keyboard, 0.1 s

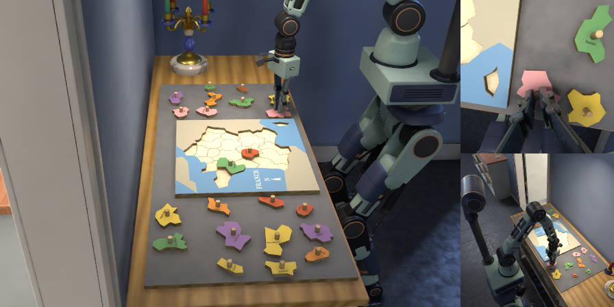R 188 803 1505, 0 100 0, -50 0 87, 10. Base. Camera 1650, 2 55 83, 100 -3 0

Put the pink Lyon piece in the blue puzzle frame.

> r6 x10
